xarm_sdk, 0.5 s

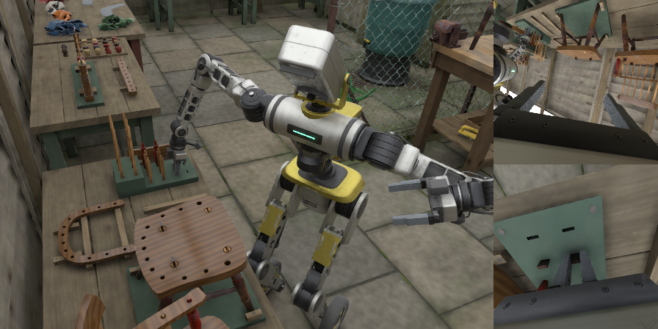R 84 -600 42, 12 -7 -99, 51 86 0, 17. L 254 328 474, 38 -86 -34, 91 41 0, 110. Base. Camera 1049 451 1089, -67 -47 -58, -59 81 3
right.set_servo_cartesian([83.7, -599.7, 42.1, -179.9, 8.1, 149.1])
right.set_gripper_position(130)
left.set_servo_cartesian([253.8, 327.7, 473.8, 179.7, 70.0, 113.9])
left.set_gripper_position(850)
base.move(0.0, 0.0, 0.0)

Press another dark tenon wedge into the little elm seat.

right.set_servo_cartesian([123.4, -540.9, 132.8, -179.8, 6.8, 149.0])
right.set_gripper_position(0)
left.set_servo_cartesian([253.6, 328.0, 473.8, 179.7, 70.1, 113.8])
